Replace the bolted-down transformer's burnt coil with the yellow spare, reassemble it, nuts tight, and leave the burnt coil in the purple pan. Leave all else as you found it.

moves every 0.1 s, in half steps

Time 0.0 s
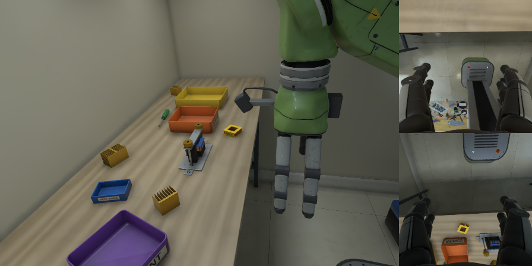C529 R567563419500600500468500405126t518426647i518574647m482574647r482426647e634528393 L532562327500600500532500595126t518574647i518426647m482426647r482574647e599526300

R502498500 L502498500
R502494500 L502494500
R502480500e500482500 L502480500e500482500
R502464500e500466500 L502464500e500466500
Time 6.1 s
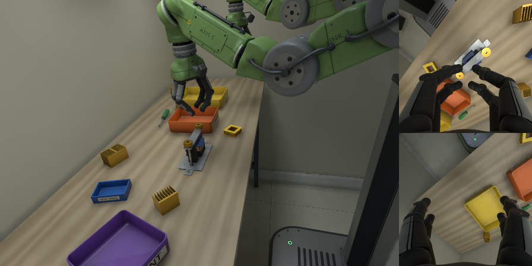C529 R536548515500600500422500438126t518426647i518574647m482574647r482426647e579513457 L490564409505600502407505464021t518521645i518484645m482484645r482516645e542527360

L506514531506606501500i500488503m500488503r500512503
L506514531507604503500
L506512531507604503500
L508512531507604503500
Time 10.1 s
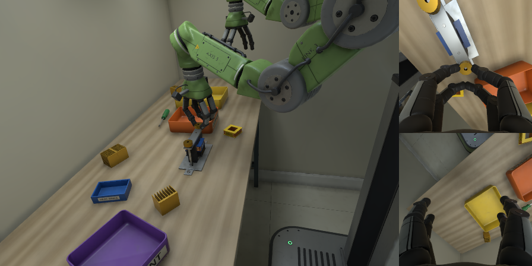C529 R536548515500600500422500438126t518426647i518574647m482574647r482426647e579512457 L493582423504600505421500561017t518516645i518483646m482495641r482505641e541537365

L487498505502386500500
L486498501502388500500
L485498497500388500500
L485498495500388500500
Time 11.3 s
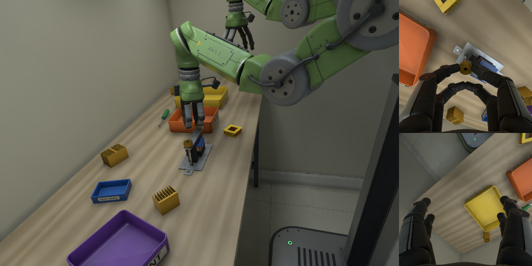C529 R536548515500600500422500438126t518426647i518574647m482574647r482426647e579512457 L486582419494600499524500403017t518517645i518483646m482495641r482505641e542533364

L509498484500386500500
L512498488500386500500e498490502
L514498489500386500500e498492502
L517498493500388500500
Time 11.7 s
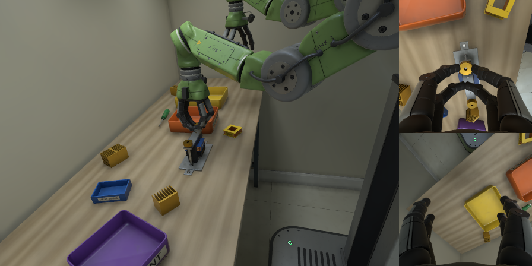C529 R536548515500600500422500438126t518426647i518574647m482574647r482426647e579512457 L488582416497600494589500455017t518517645i518483646m482495641r482505641e542531364

L517498495500388500500
L516498499500386500500
L517498503500386500500t500480492i500529486m500518490r500482490
L515498505502386500500t500493497i500511496m500507497r500493497
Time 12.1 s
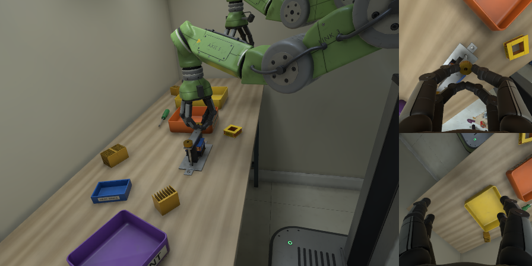C529 R536548515500600500422500438126t518426647i518574647m482574647r482426647e579512457 L492582416502600493592500538017t518517645i518483646m482495641r482505641e543527364

L512498508502394500500t500501500i500499500m500499500r500501500
L507498505500434500500t500501500e498496500
L504498499500486500500t500501500i500498500m500499500r500501500
L497498493500546500500t500501500i500498500m500498500r500502500
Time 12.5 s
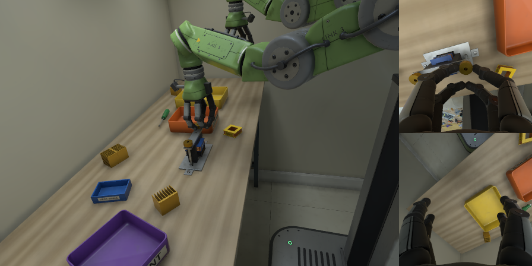C529 R536548515500600500422500438126t518426647i518574647m482574647r482426647e579512457 L494582417506600496554500584022t518519646i518481646m482493642r482507642e543525363

L492498487500592500500t500504500i500496500m500493501r500507501
L488498488500612500500t500505500i500496500m500488503r500512503
L486496490500614500500t500505500m500488503r500512503
L485498495500614500500t500502500m500490503r500510503
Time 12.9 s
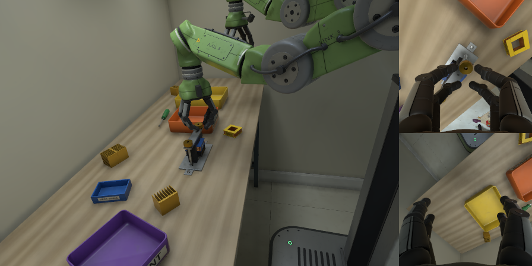C529 R536548515500600500422500438126t518426647i518574647m482574647r482426647e579512457 L492582416502600493595500531030t518523646i518477646m482485644r482515644e543528363

L484500499500616500500t500500501m500494502r500506502
L484500503500616500500m500496501r500504501
L487498505500614500500
L489498508500614500500
